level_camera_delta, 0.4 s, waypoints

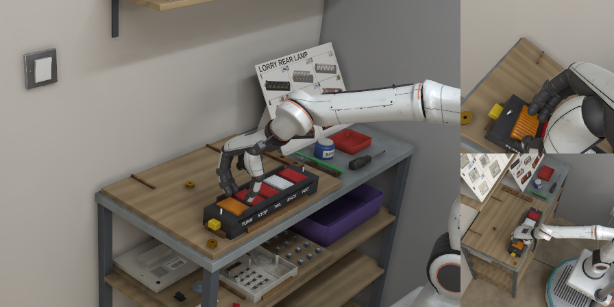R 86 845 1487, 0 100 1, -74 0 67, 34, tips 21 37 176, 33 92 177, 9 92 177, -14 57 93, -30 56 84. Camera 969, 3 45 89, 100 -7 0

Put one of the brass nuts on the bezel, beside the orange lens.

R464514444502500499488t501512499i499495499m500495498r500500498l500500499
